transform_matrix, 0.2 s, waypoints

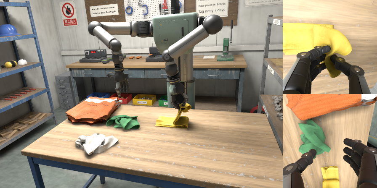R 411 -309 985, 0 0 -100, -100 1 0, 65, tips 0 -42 145, 23 40 146, 0 40 146, -23 40 146. L 446 90 927, 0 21 -98, 1 98 21, 6, tips 0 10 144, 23 -7 145, 0 -14 147, -23 -9 145. Base. Camera 1663 291 1449, -89 -33 -33, -32 94 -8
right matrix: -0.015 -1.000 -0.003 0.411 -1.000 0.015 0.005 -0.309 -0.005 0.003 -1.000 0.985; gripper: 0.065; thumb: 0.000 -0.042 0.145; index: 0.023 0.040 0.146; middle: 0.000 0.040 0.146; ring: -0.023 0.040 0.146
left matrix: -1.000 0.008 0.003 0.446 0.008 0.977 0.214 0.090 -0.002 0.214 -0.977 0.927; gripper: 0.006; thumb: 0.000 0.010 0.144; index: 0.023 -0.007 0.145; middle: 0.000 -0.014 0.147; ring: -0.023 -0.009 0.145
base: 0.000 0.000 0.000

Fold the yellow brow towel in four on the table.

right matrix: -0.015 -1.000 -0.015 0.410 -1.000 0.015 -0.001 -0.309 0.001 0.015 -1.000 0.985; thumb: 0.000 -0.041 0.145; index: 0.023 0.041 0.146; middle: 0.000 0.041 0.147; ring: -0.023 0.041 0.146
left matrix: -1.000 0.004 -0.001 0.445 0.004 0.978 0.209 0.121 0.002 0.209 -0.978 0.927; gripper: 0.000; thumb: 0.000 0.004 0.141; index: 0.023 -0.005 0.144; middle: 0.000 -0.005 0.144; ring: -0.023 -0.007 0.145
